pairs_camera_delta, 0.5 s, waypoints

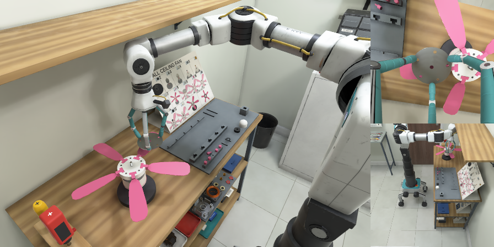R -129 56 829, 1 79 61, -82 35 -45, 76, tips 0 -45 199, 38 22 199, -39 22 199. Base. Camera 1544, 0 -79 -61

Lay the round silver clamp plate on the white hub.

position x=-56 y=+60 z=-65 rotation rx=+0.0 ry=-0.3 rz=+0.3 grip=-14 thumb thumb_x=+0 thumb_y=+9 thumb_z=-1 index index_x=-14 index_y=-8 index_z=-2 middle middle_x=+14 middle_y=-8 middle_z=-2
